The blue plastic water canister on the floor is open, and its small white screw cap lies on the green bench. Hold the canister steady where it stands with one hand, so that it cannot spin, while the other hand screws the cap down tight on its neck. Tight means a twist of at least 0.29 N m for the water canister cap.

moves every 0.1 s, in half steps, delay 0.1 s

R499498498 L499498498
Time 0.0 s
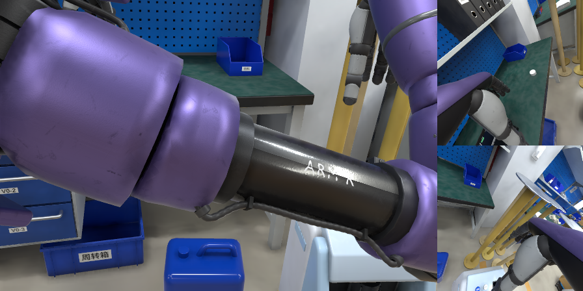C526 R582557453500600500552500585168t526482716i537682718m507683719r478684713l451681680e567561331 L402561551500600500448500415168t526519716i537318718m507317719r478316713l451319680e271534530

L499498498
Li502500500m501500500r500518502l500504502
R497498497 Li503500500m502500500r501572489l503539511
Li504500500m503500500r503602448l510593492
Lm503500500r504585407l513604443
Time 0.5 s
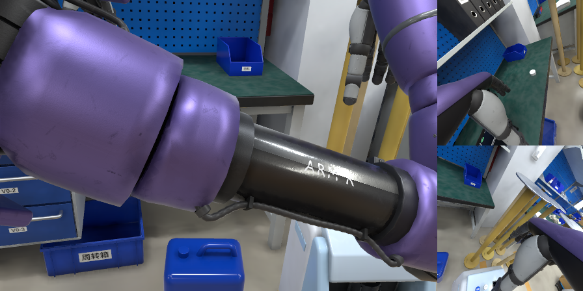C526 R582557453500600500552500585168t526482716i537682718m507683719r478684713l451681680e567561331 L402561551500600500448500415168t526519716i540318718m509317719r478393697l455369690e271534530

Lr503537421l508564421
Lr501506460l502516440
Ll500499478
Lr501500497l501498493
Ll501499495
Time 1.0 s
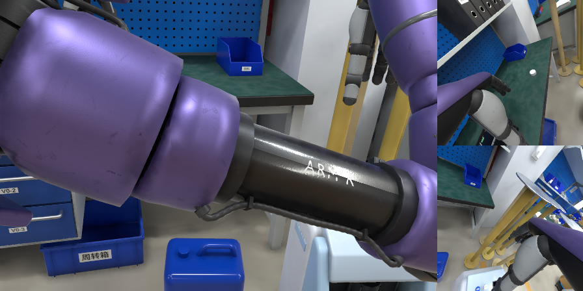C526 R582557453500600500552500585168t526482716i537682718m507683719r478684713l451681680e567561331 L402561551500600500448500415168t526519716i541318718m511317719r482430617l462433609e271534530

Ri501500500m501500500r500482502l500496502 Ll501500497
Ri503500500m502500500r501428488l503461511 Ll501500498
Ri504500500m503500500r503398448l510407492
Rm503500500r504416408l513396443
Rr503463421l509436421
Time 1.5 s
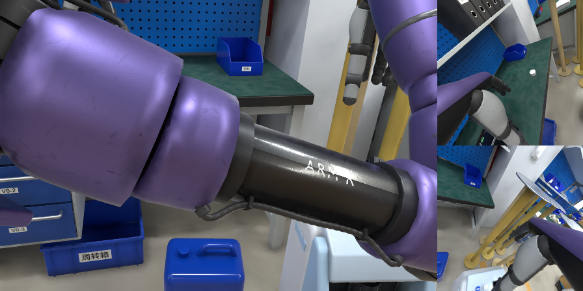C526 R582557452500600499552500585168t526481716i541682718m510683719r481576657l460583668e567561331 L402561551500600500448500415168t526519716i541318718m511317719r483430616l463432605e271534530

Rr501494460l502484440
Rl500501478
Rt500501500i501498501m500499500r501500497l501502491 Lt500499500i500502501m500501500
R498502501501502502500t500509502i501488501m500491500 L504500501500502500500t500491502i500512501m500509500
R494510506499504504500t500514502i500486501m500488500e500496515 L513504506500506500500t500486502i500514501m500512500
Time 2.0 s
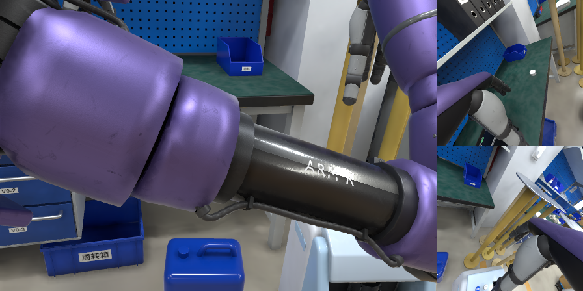C526 R582557453500600500553500585168t526483716i542677720m511680719r483570616l463568606e567561331 L402561551500600500447500415168t526517716i541323720m511320719r483430616l463432605e271534530

R487526517497506511500t500514501i500489500m500488500e502490514 L528514516500510500500t500486501i500511500m500512500
R481542527495512516500t500508500i500490499m500488500l500500499e495500531 L546522525500514500500i500510499m500512500
R476558537497518522500i500489500m500488500 L563528532501516497500i500511500m500512500
R470570545495522525500i500489500m500488500 L572532536501518497500i501511500m500512500
R467580548493522523500t500503498i500488500m500488500e484522554 L574532535503514497500t500497498i501512500m500512500
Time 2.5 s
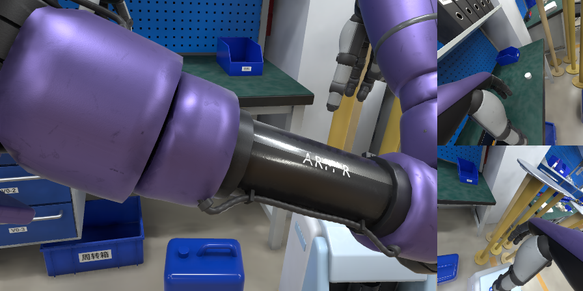C526 R575570461482598496562514577135t526498718i541657720m511659719r483570616l463568604e565563338 L416568559498600498436497423134t526502718i541343720m511341719r483430616l463432605e280537532

R466582551492524521500t500510500i500489500m500488500e488510548 L574528535504510494500t500490500i500511500m500512500
R467580548492526520500t500512500i500488500m500488500e480520555 L571526530t500488500i500512500m500512500
R467580548493528519500t500511500i500488500m500488500e470534562 L568522529506502492500t500488500i500512500m500512500
R467584548493528517500t500510500i500488500m500488500 L565522527t500489500i500512500m500512500
R467588546490528516500t500511500i500488500m500488500 L562522524t500489500i500512500m500512500
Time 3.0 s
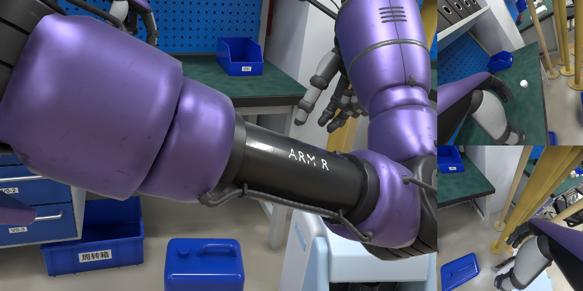C526 R565592474460591494574536557100t526513718i541637719m511640719r483570616l463568604e560568350 L435575568498600498431497427098t526486718i542363719m511360719r483430616l463432605e297540533

R466586545489528512500t500511500i500488500m500488500 L559520521t500489500i500505500m500511500
R466586545489528510500t500511500i500488500m500488500 L555516520505494496500t500489500i500505500m500505500
R467586542489530510500t500511500i500489500m500488500 L552514517505492496500t500489500i500502500m500503500
R469588540486530509500t500511500i500495500m500495500 L552514517506492494500t500497500i500501500e553508494
R467586536485530507500t500511500i500496500m500495500 L547514514506492494500t500493499i499505499m500505499r500499498l500499498
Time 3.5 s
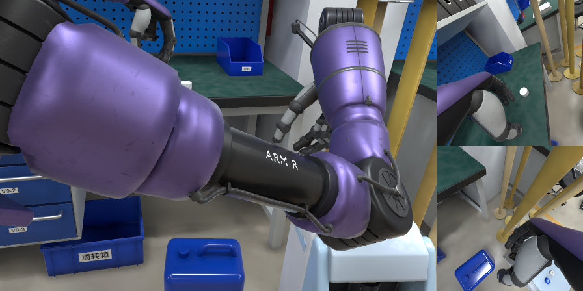C526 R556616486445584495579553530064t526530718i541620720m511622719r483570616l463568604e550577365 L450581574498600498434497425073t527470718i542371720m511371719r483430616l463432605e311540532

R467582534485530505500t500512500m500496500 L542510514505492496500t500497500i500501500m501500500r500499500l500500499
R470582531484530503500t500512500 L539510511503492497500t500495500m500499500
R471580528484530503500t500505499i500497499m500497499r500501499l501500499 L538510509505492496500t500490499i500503500m500503499r500500498l500500498
R470578524484530501500t501514497i499492498m500493498r500501496l501501496e456506560 L534510508505492496500t500498500i500499500m500499500r499500500l501500500
R469574521483530499500t500503499i500499499m500499499r499500500l501500500 L532508507503492497500i500498500
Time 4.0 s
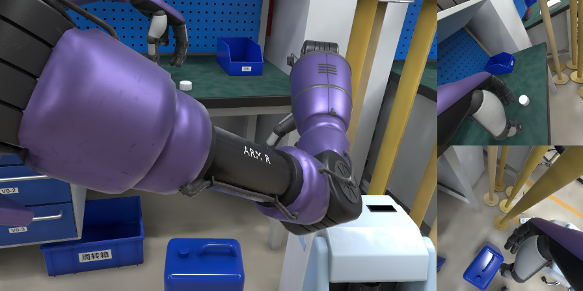C526 R549636495438578497578562500047t527544717i541616719m511617719r483570615l463568604e541581376 L460584578499600498439498421061t527462717i541374719m511374718r483429614l462432603e321540531

R471572516483530499500t500510498i500497499m500496499r500500497l500500498 L528508508503492497500r500500502
R473570513483530499500t499495502i501505502m501505502r500500503l500499502 L527508506503494497500l500500501
R473568509484530497500i500504501r500500502 L525508505504494499500t500501500
R472566505484530495500i500504501m500504501 L522506503504492499500
R473564500482530495500 L520504502504492499500
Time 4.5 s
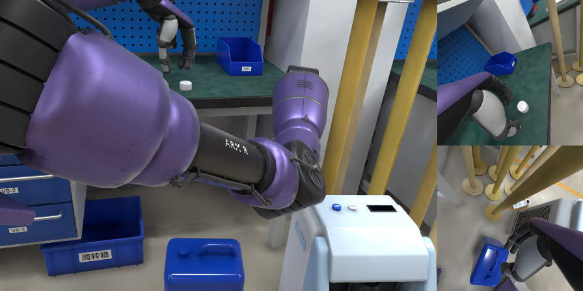C526 R541656499436577502572561467045t526547718i541617719m511618720r483570615l463568604e530583389 L467587580499600499445498417067t526465717i541371719m511371719r483430616l463432604e329541529

R472560498482530495500e463476556 L517504501503494497500
R475556493484530495500e476466550 L515506501501496497500
R479554488484530495500e474466550 L513506500502496499500
R480550483484530495500e464474551 L511504501502496499500
R477548480484530495500 L511504501502496499500
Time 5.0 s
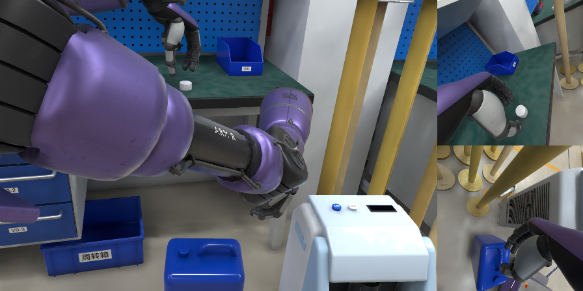C526 R535673498439579506559551438046t526546718i541618719m511618719r483570615l463568604e523581397 L472589581500600499449499414068t526465717i541371719m511371719r483430616l463432604e335541528

R477544476484532495500 L509504501502496499500
R474544473484530495500 L508502499502496499500
R476542470484530495500 L508502498
R477540467486530494500 L506502500500498500500
R478536465486530494500 L504500499500498500500
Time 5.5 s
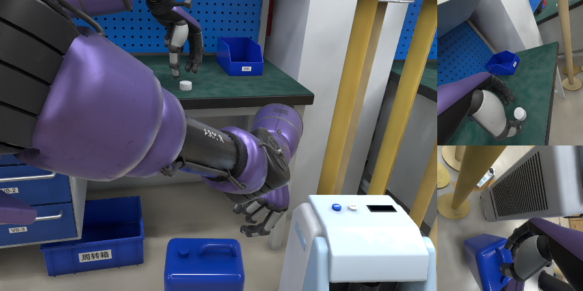C526 R530688491447584512536536414046t526546718i541618719m511618719r483570615l463568604e516585400 L475591582500600500452499412068t526465717i541371719m511371719r483430616l463432604e339541526

R480532464488528495500 L503498497502498499500
R483524468491522497500 L503498497501498497500
R486518471493518498500
R489512480494512500500
R492506488496506501500 L499498498
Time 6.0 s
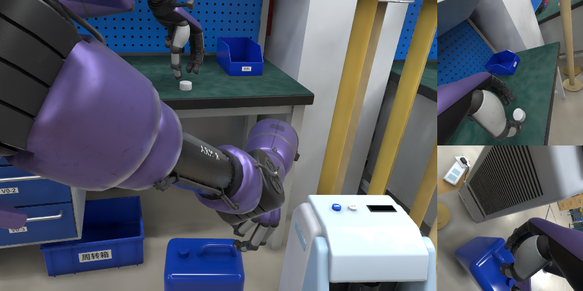C526 R527695484454587516518527405046t526546718i541618719m511618719r483570615l463568604e514592395 L475591582500600500453500411068t526465717i541371719m511371719r483430616l463432604e340541526

R494500494498502501500
hold
R497498497
hold
hold
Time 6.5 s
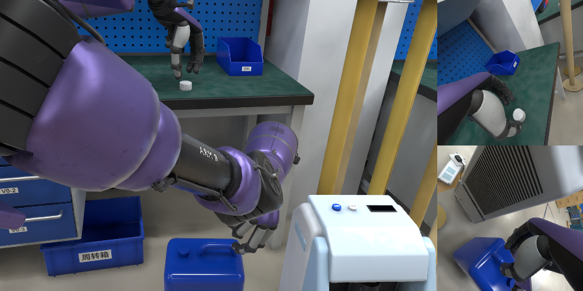C526 R527696484454587516517526405046t526546718i541618719m511618719r483570615l463568604e514592395 L476591582500600500453500412068t526465717i541371719m511371719r483430616l463432604e340541526

hold
hold
R496494495 L497496497
hold
L499496496
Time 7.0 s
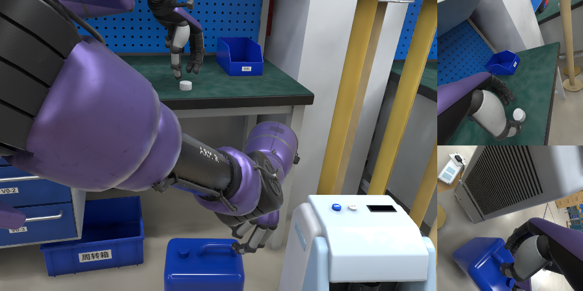C526 R526695483454588516517526405046t526546718i541618719m511618719r483570615l463568604e514592395 L475591582500600500453500412068t526465717i541371719m511371719r483430616l463432604e340541526

hold
hold
R492502501t500502500 L497502499t500495500i500505500m500504500
R485508500t500507498i500498499m500498499r500500499l501501499 L497506499
R478518503t500503500i500497500m500497500r500501500l500501500 L496516501i500505500m500504500
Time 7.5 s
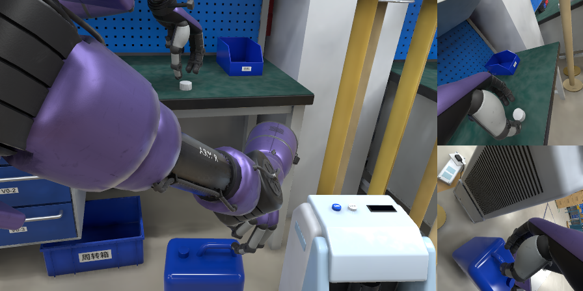C526 R526696484454587516517526405045t526547718i541618719m511618719r483570615l463568604e514592395 L475591582500600500453500412063t527462717i541374719m511373719r483430616l463432604e340541526

R473524502500502500500t500507499i500497500m500497500r500500499l500500499 L497524503t500498500i500501500m500501500r500500499l501500499
R473526502t501513497i499494499m500495498r500501495l500501496 L499528503t501488498i499506499m500505499r500500496l501499496e517510493
R475526502t500498500i500499500m500499500r500500501l501500501 L498526501t500498500i500502500m500501500r500500499l501500500
R479524500m500501501 L499522498t500491498i500506499m500505499r500500497l500500498
R483520499i501503501l500500503 L499522496t499506501i501497501m500499501r500500503l500500502
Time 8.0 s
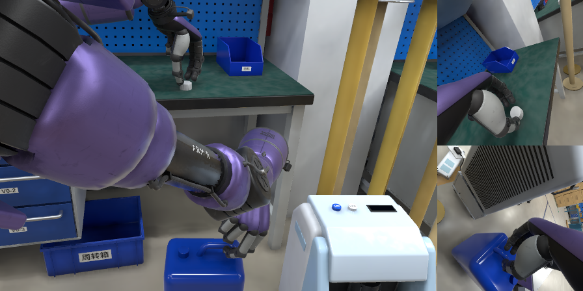C526 R520704485453587516516526405032t527555716i541613719m511614718r483571614l463569603e509592399 L475598583500600500453500412049t527454717i541380719m511378718r483430614l463431603e339544526

R485512500l500500501 L499518496
R491506497 L499510496
R494498496 L497502499i500499500
hold
hold
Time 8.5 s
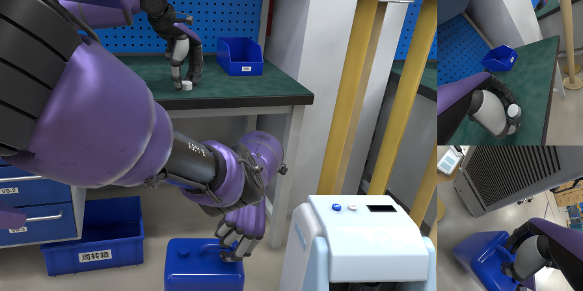C526 R518707486454587516517526405040t526549717i542615719m511615719r483571616l462569605e506592401 L475602583500600500453500412055t526459717i542377720m511377719r483430616l463431604e338546525

Rt500503500i500496500m500496500 Lt500496500i500505500m500504500
R496496495500500500500t500511500i500488500m500488500 Lt500488500i500513500m500512500
Rt500511500i500488500m500488500 Li500513500m500512500
Rt500510500i500496500m500488500 Lt500490500i500512500m500512500
R496494495t500504500i499503499m500494499 Lt501496499i499504499m500501499r500500499
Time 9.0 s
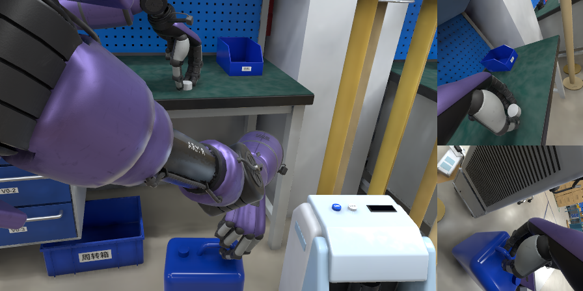C526 R518707486454587516517526405019t526559718i542606720m511602720r483571616l462569605e506592401 L475602583500600500453500412036t526451718i542387721m511389720r483430616l463431604e338546525

Rt500503499i499494499m500498499r500500499l501500499 Lt502482494i498510496m499505496r500500495l501500496
Rt501515495i498486497m500493496r500500495l501501496 Lt504468489i497515494m499511494
Rt502518494i498486497m499491495l501501495 Lt504465489i497518494m499513495r500500495l501499496
Rt502521493i498487496m499490495r500500495l501501496 Lt504472492i497518495m500512496r500500495l501499496
Rt502524491i498486495m499490495r500500495l501501496 Lt503477494i497516496m500510497r500500495l501499496
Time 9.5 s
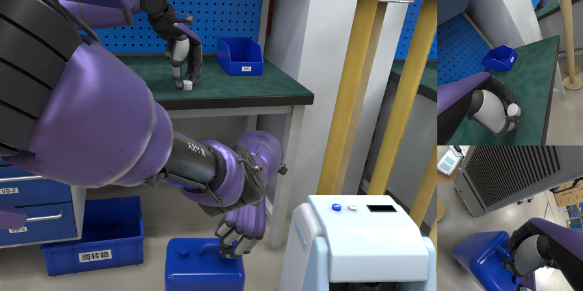C526 R518707486454587516516526405015t527561717i541604720m511600718r483571611l463570600e506592401 L475602583500600500453500412033t525448717i542387720m511390718r483430609l463430599e338546525

Rt502527490i498484494m500488494r500501495l501501496 Lr499499495l501499496
Rt503531489i497483494m499487494r500501495l501501496 Lt504477494r499499495l500499496
Rt503532488i497482494m499486494r499501495l500501496
Rr499501495l500501496 Lm500509497r500499495l500499496
Rr499501495l500501496
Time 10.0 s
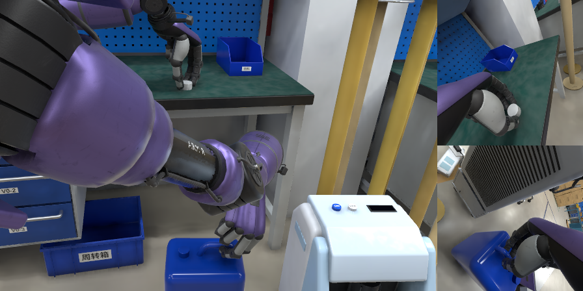C526 R518707486454587515516525405014t527562717i542603720m511599718r483571603l462572593e506591402 L475602583500600500453500412034t526449717i542387720m511390718r483429602l462429592e338546525

R496494495r500501496l500501496 L499492496r500498497l500499497
R496496495r500502497l500501497 L499480496r499498498l500499498
R496498495 L501460491
R496500493r499503499 L503440482t503474493i498516495m499510496r499497498
L511442456501498502500
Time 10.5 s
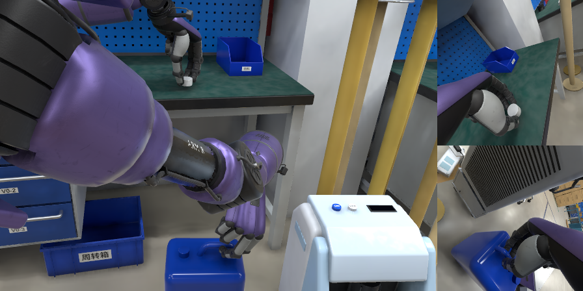C526 R518707486454587515516525405014t527562717i542603720m511599718r483574598l462573589e506591402 L475595582501600500453500411034t526449717i542387720m511390719r482427598l461427589e339543526

L522462424e538488488
L526486397t504471492i497518495m500511496e539500485
L520500391t505467490i496520494m500513495e537510484
L509512390497502505500t505465489e529520484
L501520391495504504500i496521493e520526485
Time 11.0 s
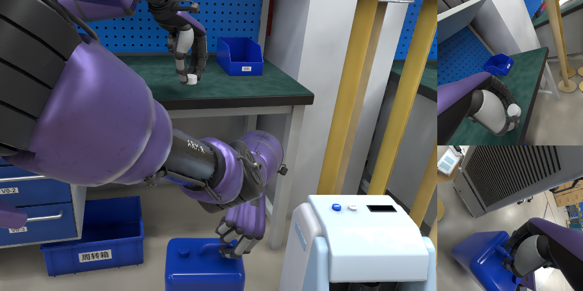C526 R518707486454587515516525405014t527561717i542603720m511599718r482575598l461573589e506591402 L480591557502600502455503411033t526448717i542388720m511390718r482425598l461427589e342544524

L492532396495506504500t505466489e513530487
L483542401496506506500
L476558407496506506500
L474566414
L471574423
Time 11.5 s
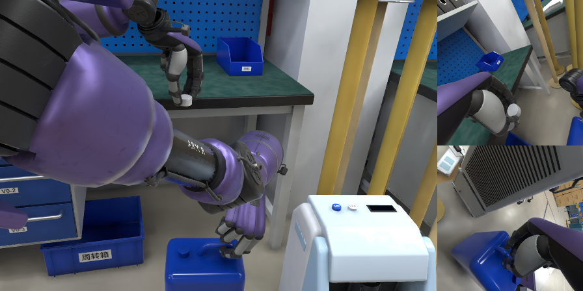C526 R518707486454587515516525405014t527561717i542603720m511599718r482575598l461573589e506591402 L476603531502600503452503413033t526449717i542388720m511390718r482425598l461427589e339555522

L471582429e491550484
L473588435e492550482
Rt502532488i496482493m499488494r500501499 L477592440496498506500e497554478
L482596445495496504500e502556474
L487598447497494503500e507556470
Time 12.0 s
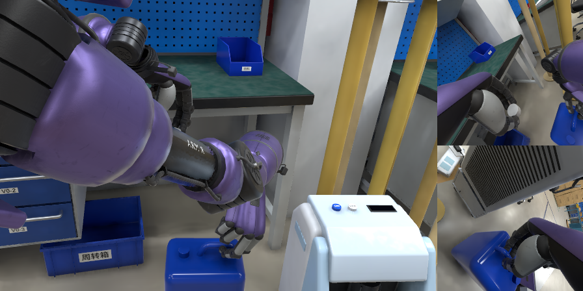C526 R518708486454587516516526405014t526561717i541603719m510599718r483575598l461573589e506591402 L470626514501600501453501412033t526449717i542388720m511390718r482425598l461427589e336569518

R494500494 L490596451497490503500e514556464
L497598451499488503500e519556460
L502600453499488503500e524556457
L508600453501486502500e531556452
L513596456500484500500e536554449
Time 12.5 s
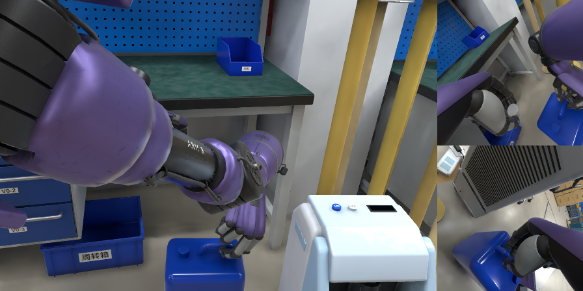C526 R518708486454587516516526405014t526562717i540603719m510599718r483575598l461573589e506591402 L469653502499600499463499407033t526449717i542388720m511390718r482425598l461427589e340584507

L517596455502482499500e540552443
L522596457502482499500e545548437
L528594457502480499500e549546432
L531590459501480497500e553542428
L530582461503482497500e551536429
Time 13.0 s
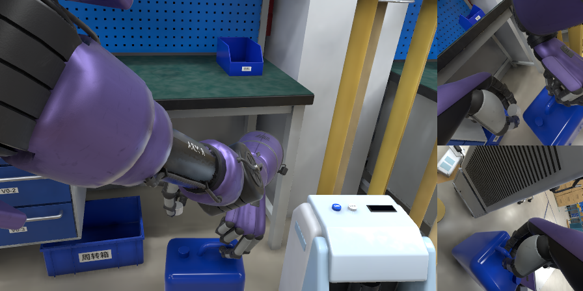C526 R518708486454587516516526405014t526562717i540603719m510599718r483575598l461573589e506592401 L476680491498600498481498402033t526449717i542388720m511390718r482425598l461427589e353597491

L528568468503484497500e546528435
L523554474503486497500e539520445
L517538482503490497500
L511522488503494497500
L504510494
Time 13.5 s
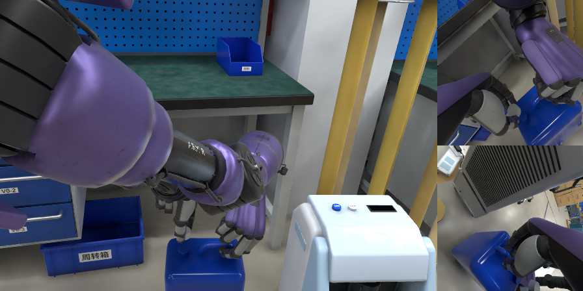C526 R518708486454587516516526405014t526562717i540603719m510599718r483575598l461573589e506591402 L482694485498600499493499400033t526449717i542388720m511390718r482425598l461427589e363601477

hold
hold
L500498500499500498500t506471491i497519494m500510496r500499499l500499499
L499498498499500498500t505476493i497516495m500508497
L499498498l501500500
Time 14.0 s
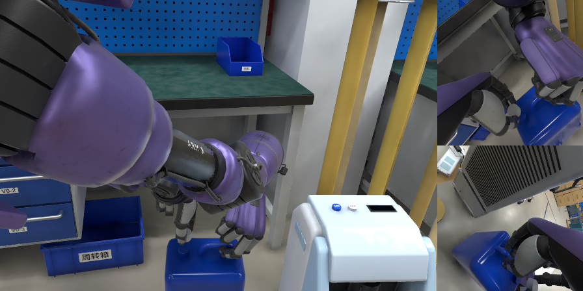C526 R518708486454587516516526405014t526562717i540603719m510599718r483575598l461573589e506591402 L482694485499600500493500400033t526449717i542388720m511390718r482425597l461426588e362602477

Ri498481493m500489495 Lm500507497
hold
hold
L500498500
hold
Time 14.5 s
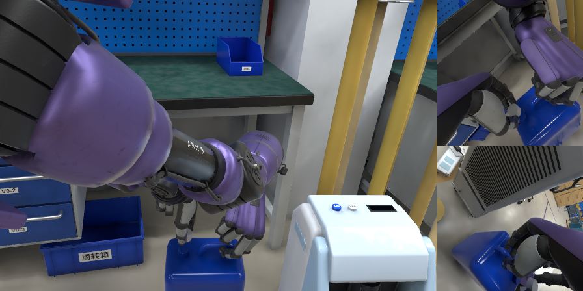C526 R518707486454587516516525405014t526561717i542603719m511599718r483575598l461573589e506591402 L482694485500600500493500400034t527449717i542387720m511390718r482425597l461427588e362602477

hold
hold
L499506498
L499514498
L497524499t504474493i497518495m499508498
